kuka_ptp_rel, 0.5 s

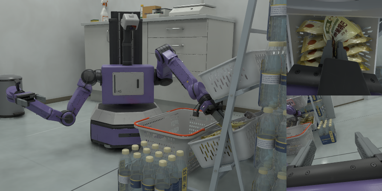R joints 18 24 -119 97 38 142 -106, 425 -502 374, 70 71 -7, 71 -71 -4, 94. L joints 130 -12 -24 84 -39 -6 79, 710 403 314, 67 44 -60, 55 -84 0, 13. Torso joints 36. Camera 1914 -118 665, -98 12 -18, 12 99 0

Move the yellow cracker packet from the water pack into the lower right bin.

L: PTP_REL {A1 -7.96, A2 2.06, A3 -4.37, A4 -8.68, A5 1.94, A6 -0.36, A7 1.80}
L: GRIP(12.0)
